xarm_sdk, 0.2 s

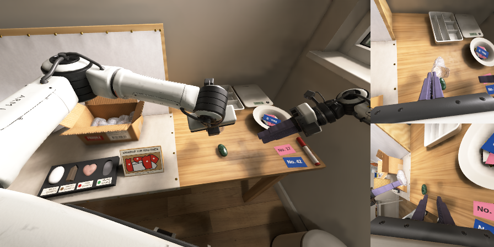R 535 -194 92, -17 69 -70, 17 -68 -71, 30. L 499 13 121, 48 -5 -87, 31 -92 23, 3. Base. Head 15 48. Camera 147 20 530, 65 17 -74, 26 -97 0
right.set_servo_cartesian([534.9, -194.0, 92.4, -134.7, -0.1, 13.9])
right.set_gripper_position(198)
left.set_servo_cartesian([499.0, 12.8, 121.2, 165.5, -25.6, 25.2])
left.set_gripper_position(19)
base.move(0.0, 0.0, 0.0)
head.move(15.0, 47.9)

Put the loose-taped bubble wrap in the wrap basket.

right.set_servo_cartesian([534.6, -193.8, 92.7, -134.8, -0.1, 13.9])
left.set_servo_cartesian([491.8, 32.2, 159.3, 166.3, -24.7, 28.3])
left.set_gripper_position(0)
base.move(0.0, -0.1, 0.0)
